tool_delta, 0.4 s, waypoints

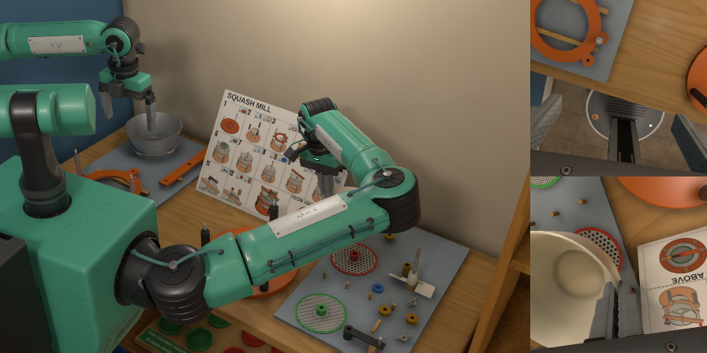R 177 934 1229, 17 97 -15, -71 22 67, 2. L -300 780 1304, 0 100 0, 91 0 -42, 110. Base. Camera 1108, 2 58 81, 100 -3 0

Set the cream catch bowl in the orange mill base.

R575564477500500500498 L500500500500500500500
